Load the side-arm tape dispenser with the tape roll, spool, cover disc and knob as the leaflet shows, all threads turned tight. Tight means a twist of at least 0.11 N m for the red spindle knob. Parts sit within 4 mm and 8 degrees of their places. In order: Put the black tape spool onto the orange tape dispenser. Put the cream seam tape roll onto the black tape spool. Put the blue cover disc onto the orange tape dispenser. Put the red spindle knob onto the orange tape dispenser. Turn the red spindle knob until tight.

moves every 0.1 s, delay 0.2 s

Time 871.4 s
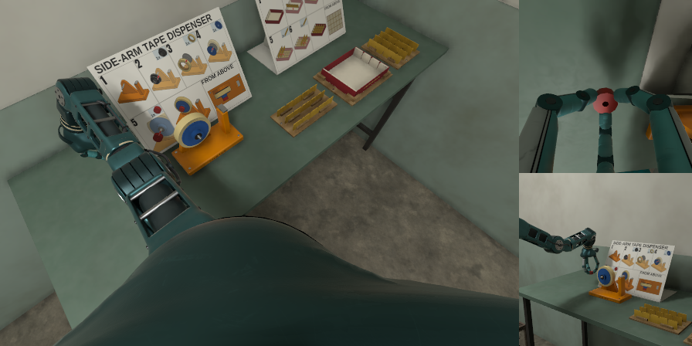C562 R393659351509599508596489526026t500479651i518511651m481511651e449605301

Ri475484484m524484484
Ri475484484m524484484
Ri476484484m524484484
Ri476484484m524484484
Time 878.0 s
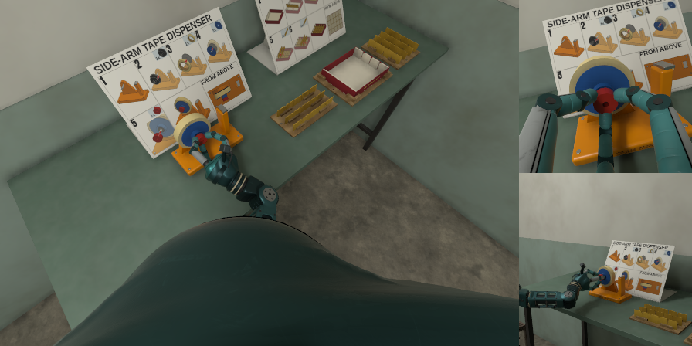C562 R459651357444503583561569539026t500479651i519511651m481511651e498648252

Ri477482484m522482485
Rt500519490i480485487m520485488
R499500502500495502500t500508497i491493496m508493496
R500501503500489504500t500499500i500500501m500500501
R500500503500491504500t500499500i501500500m499500500
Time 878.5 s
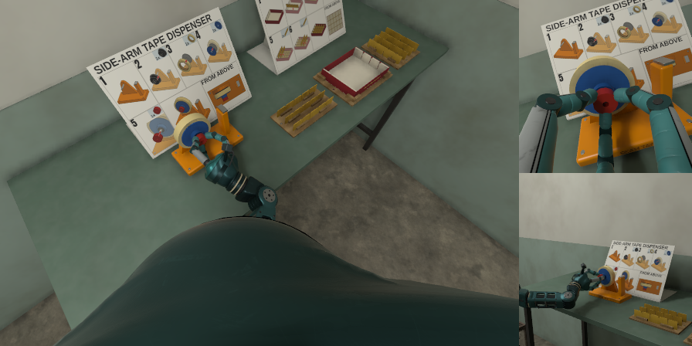C562 R459651357443503582559572538026t500479651i519511651m481511651e498648251

R499500502t500499500i501501500m499501500
R499500501506499494500t500499499i502501499m498501499
R499500500515500483500t500498500i502501500m498501500
R500499500524500472500i502501500m498501500
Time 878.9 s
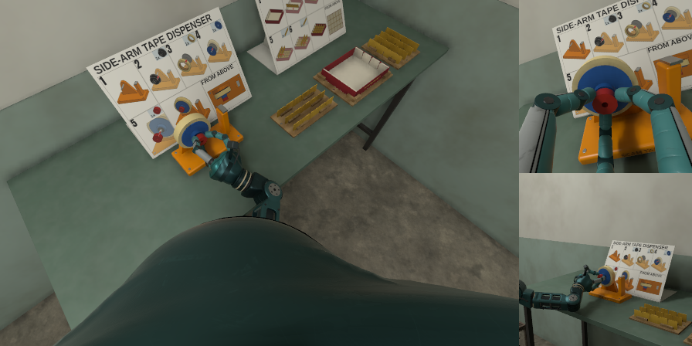C562 R459651357435500576552573544031t500477652i520512652m479512652e499647257

R500499500531500463500t500499500
R500500500535500459500t500499500i502501500
R500500500535500459500t500499500
R501500500534500459500t500498501i502501501m499501501
